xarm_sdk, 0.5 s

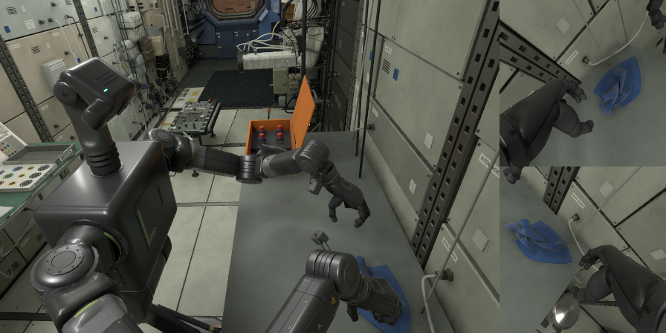R 563 -141 163, 1 0 -100, 97 26 1, 47, tips 15 16 124, 23 77 125, 6 78 125, -10 40 66, -21 39 59. L 567 129 178, 0 1 -100, -97 25 0, 47, tips 15 -16 124, 23 -77 125, 6 -78 125, -10 -40 66, -21 -39 60. Base. Camera 376 -514 797, -10 83 -55, 99 7 -7
right.set_servo_cartesian([562.7, -141.2, 162.8, 179.7, 0.1, 105.0])
right.set_gripper_position(415)
right.move_thumb(14.7, 15.9, 124.1)
right.move_index(23.2, 77.4, 125.3)
right.move_middle(5.8, 78.1, 125.4)
right.move_ring(-9.9, 40.4, 66.2)
right.move_little(-21.4, 39.3, 59.1)
left.set_servo_cartesian([567.4, 128.7, 178.0, -180.0, 0.4, -104.3])
left.set_gripper_position(413)
left.move_thumb(14.9, -16.2, 123.9)
left.move_index(23.2, -77.4, 125.2)
left.move_middle(6.4, -78.3, 124.9)
left.move_ring(-9.9, -40.1, 66.0)
left.move_little(-21.4, -39.1, 59.6)
base.move(0.0, 0.0, 0.0)

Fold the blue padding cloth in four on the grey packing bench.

right.set_servo_cartesian([614.3, -109.2, 142.5, 179.0, 0.0, 111.2])
right.set_gripper_position(414)
right.move_thumb(14.8, 15.6, 124.1)
right.move_index(23.3, 77.2, 125.3)
right.move_middle(5.8, 77.4, 125.0)
right.move_ring(-9.9, 40.8, 65.8)
right.move_little(-20.9, 39.7, 58.3)
left.set_servo_cartesian([625.3, 93.3, 153.0, -179.4, 0.3, -111.4])
left.set_gripper_position(412)
left.move_thumb(14.9, -15.8, 123.9)
left.move_index(23.6, -77.2, 125.1)
left.move_middle(6.5, -78.2, 124.9)
left.move_little(-20.9, -39.2, 59.4)
base.move(0.1, 0.0, 0.0)
